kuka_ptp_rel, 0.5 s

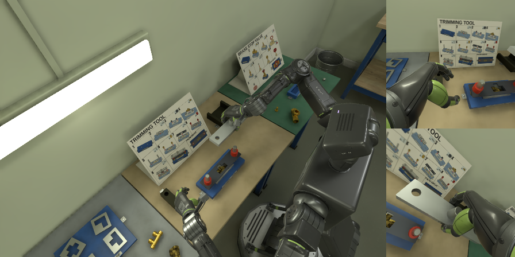R joints 111 29 -94 112 73 -90 90, 471 -69 226, -1 -1 -100, 99 -13 -1, 52, tips 16 14 125, 24 80 125, 6 80 125, -10 42 56, -22 42 51. L joints 23 95 -28 116 111 -34 29, 438 307 169, 3 -64 -77, -100 -5 0, 50, tips 15 -14 124, 23 -79 125, 7 -79 125, -10 -40 66, -22 -39 60. Torso joints 441. Base. Camera 167 585 1143, 39 -47 -79, -81 -58 -6

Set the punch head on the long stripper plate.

R: PTP_REL {A1 -1.86, A2 -18.07, A3 -0.28, A4 -5.02, A5 -0.61, A6 -3.20, A7 12.74}
R: GRIP(36.9)
L: PTP_REL {A1 0.03, A2 -0.14, A3 0.31, A4 0.09, A5 -0.42, A6 -0.31, A7 0.50}
L: GRIP(50.5)
SET_torso({t1 -0.9})
